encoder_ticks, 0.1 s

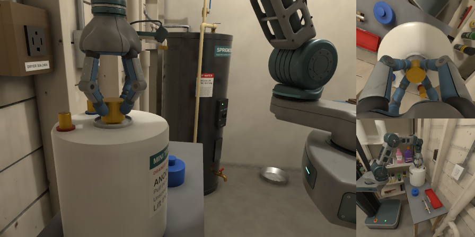R joints 23 -64 29 76 0 75 -46, 550 221 287, 0 0 -100, 5 100 0, 37, tips 0 -27 156, 27 0 157, 0 29 157, -29 0 157. Torso joints 583. Camera 262 591 399, 36 -89 -29, -92 -38 4
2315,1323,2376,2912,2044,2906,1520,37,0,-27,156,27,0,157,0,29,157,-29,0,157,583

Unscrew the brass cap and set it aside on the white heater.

2331,1302,2393,2881,2049,2919,1199,22,0,14,127,-28,0,106,0,-28,105,28,0,105,582
